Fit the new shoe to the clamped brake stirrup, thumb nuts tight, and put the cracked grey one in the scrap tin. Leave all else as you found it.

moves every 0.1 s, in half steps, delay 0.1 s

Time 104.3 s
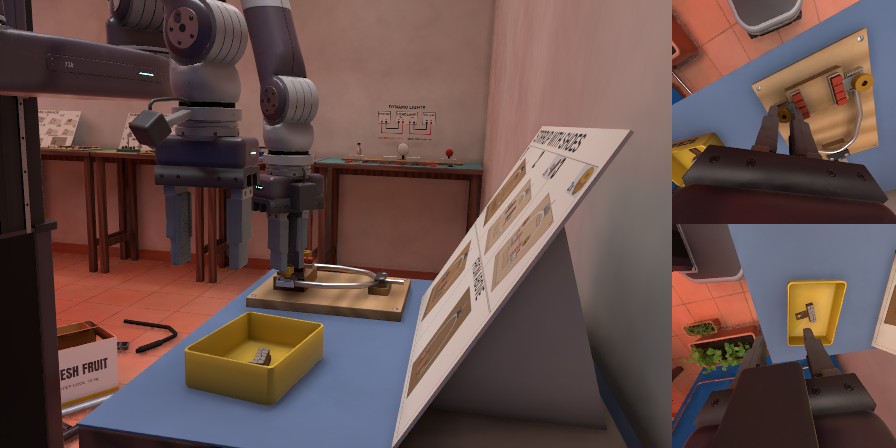C511 R469539400500600500598500479054e440419415 L487552453501600500586500551019e462435479

L498498504500614500500
L498498504500614500500
L498498504500616500500
L500498506500614500500
L500498506500614500500
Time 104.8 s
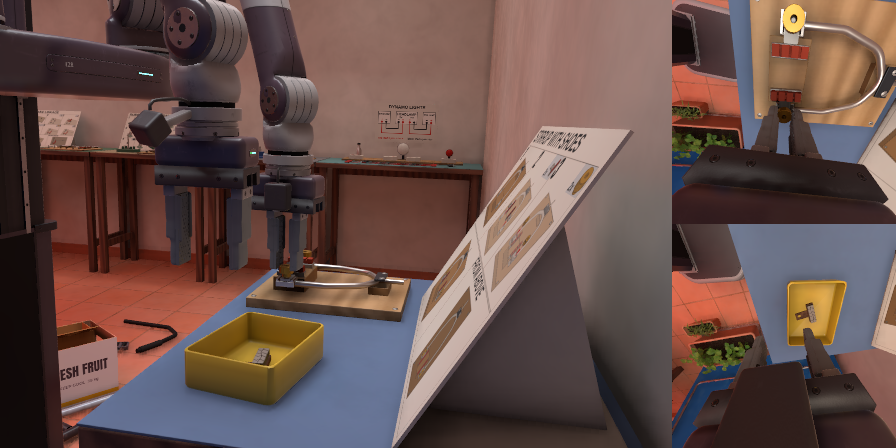C511 R469539400500600500598500479054e440419415 L487552453500600499587499451019e462435479

L500498506500614500500
L500498506502614499500
L501500504502614499500
L501500504500614500500
L500500503500614500500
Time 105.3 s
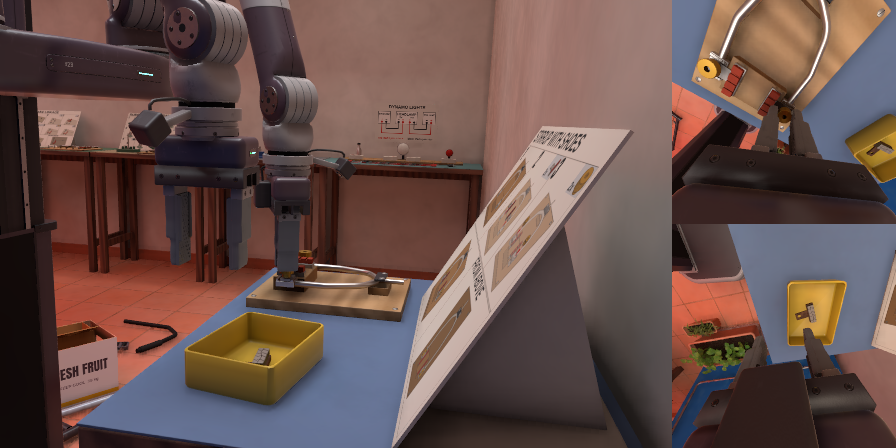C511 R469538401500600500598500479054e440419415 L487552453500600500502500400019e462435479

L500500503500608500500
L500500503500570500500
hold
hold
L500498503499500498500
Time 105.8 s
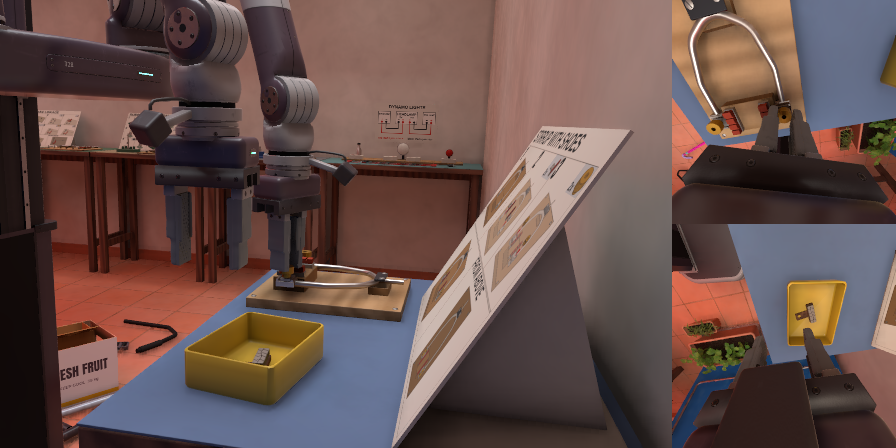C511 R469539401500600500598500479054e440419415 L487552453500600500444500417019e462435479

hold
hold
L500498503500500500510
L500498503500500500509
hold
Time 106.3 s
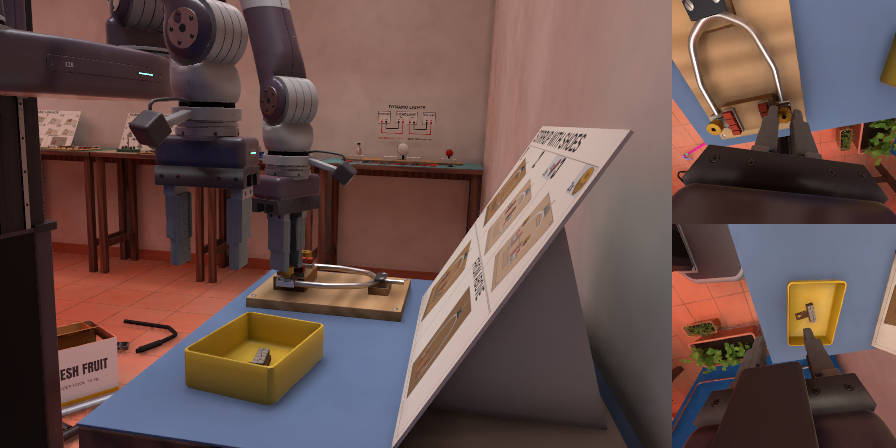C511 R469539401500600500598500479054e440419415 L487552454500600500444500417029e462435479

hold
L498498501500492500500
L498498501500452500500
L498496501500412500500
L500496503500390500500
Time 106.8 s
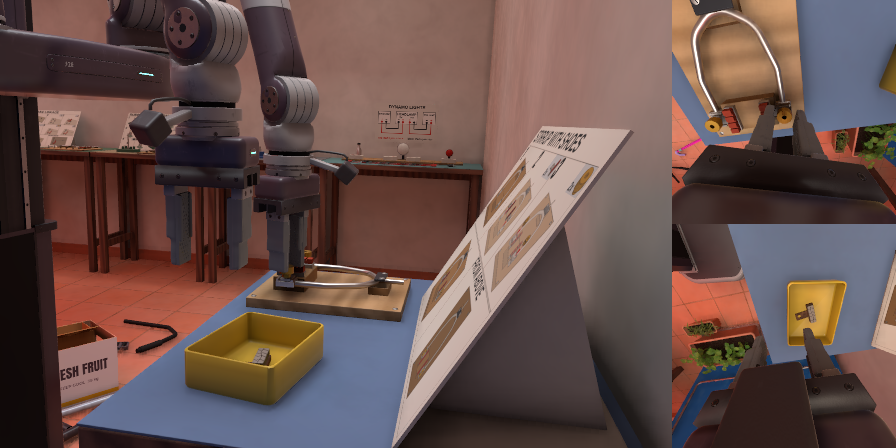C511 R469538401500600500598500479054e440419415 L487552454500600500464500407028e462435479

L500496503500386500500
L497496503500386500500
L497498503502386499500
L497498503502384499500
L498498501500384500500
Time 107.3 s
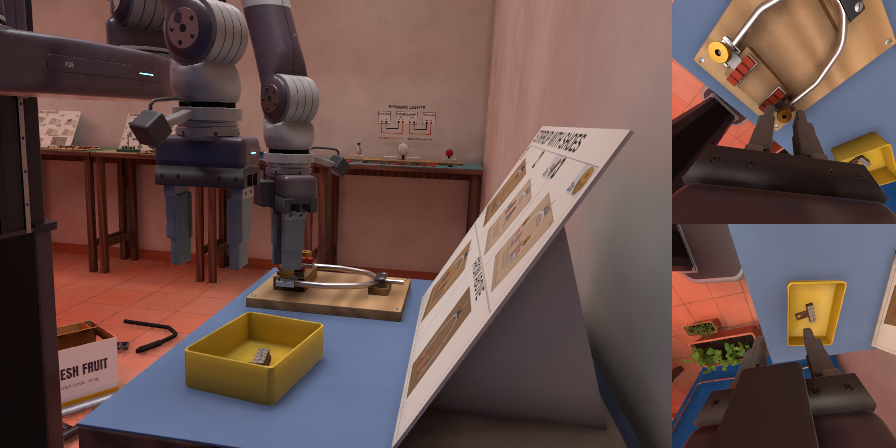C511 R469538401500600500598500479054e440419415 L487552454500600500561500421028e461435479

L500498503500386500500
L500500503500386500500
L498498501500386500500
L498498501500386500500
L498498501500386500500
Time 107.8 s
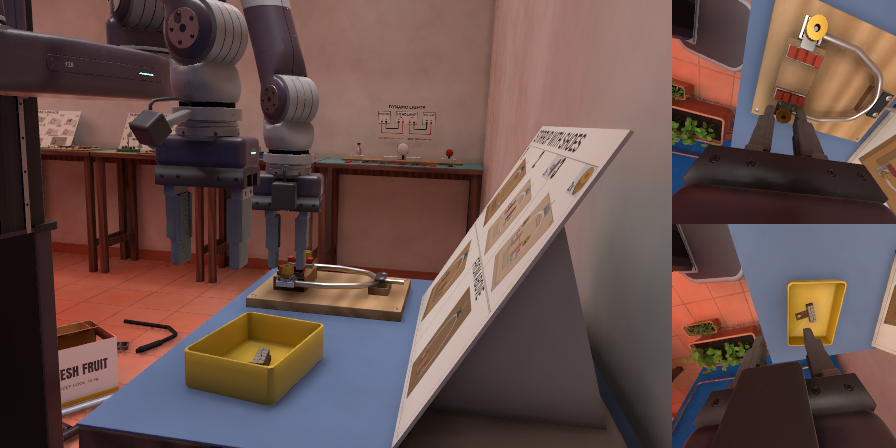C511 R469539401500600500598500479054e440419415 L487552454500600500599500513028e461435479

L497498503500384500500
L498498504500386500500
L500498503500386500500
L498498501500386500500
L498498501500386500500
